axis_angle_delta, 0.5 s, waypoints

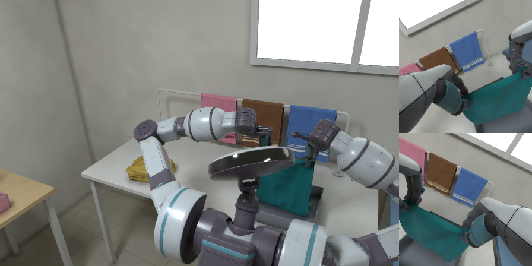R 627 -109 1109, 7 16 -98, 100 0 7, 0, tips 21 49 153, 30 66 154, 6 65 154. L 626 75 1110, 7 -15 -99, -100 -1 -7, 0, tips 22 -48 153, 30 -66 154, 6 -61 155. Base. Camera -554 -242 1816, 78 43 -44, 46 -88 -4

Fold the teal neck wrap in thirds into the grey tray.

right position: -3.0 0.0 -3.0; rotation: -0.35 0.93 0.07 0.3; gripper: 0.0; thumb: 0.1 0.9 -0.3; index: 0.0 -0.7 -0.2; middle: 0.0 -0.2 -0.1
left position: -3.0 0.0 -3.2; rotation: 0.18 0.98 -0.08 0.2; thumb: 0.1 -0.9 -0.3; index: 0.0 0.5 -0.2; middle: 0.0 0.4 -0.2
base: 0.0 0.0 0.0
